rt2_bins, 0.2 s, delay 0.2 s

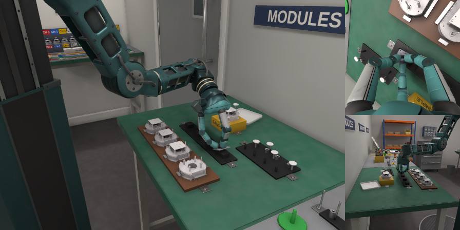R 352 276 40, 32 -27 -91, -68 59 -42, 10, tips 0 -13 151, 12 7 151, -12 7 152. Base. Camera 503 -364 429, -39 82 -42, 91 42 -2

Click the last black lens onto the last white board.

0 128 128 127 128 126 128 236 128 128 128 128 128 128 128 128 128 128 128 128
